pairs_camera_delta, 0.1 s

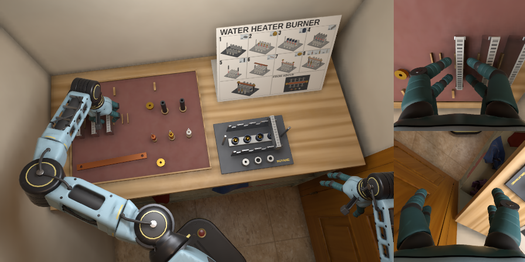R 461 200 925, 0 30 95, -68 -69 22, 112, tips 19 -66 131, 19 66 131, -19 66 131, -19 -66 131. L -330 -55 1083, 0 30 95, -99 12 -4, 26, tips 18 21 131, 19 -21 131, -19 -21 131, -19 21 131. Base. Camera 1077, 0 -30 -95

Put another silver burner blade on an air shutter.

R: position x=+0 y=+0 z=+0 rotation rx=+0.1 ry=+0.0 rz=+0.0 | L: position x=+0 y=+4 z=+12 rotation rx=+0.3 ry=+0.0 rz=+0.1 grip=+1 thumb thumb_x=+0 thumb_y=+0 thumb_z=+0 index index_x=+0 index_y=+0 index_z=+0 middle middle_x=+0 middle_y=+0 middle_z=+0 ring ring_x=+0 ring_y=+1 ring_z=+0 | base forward=+0 left=+0 turn_left=+0.0
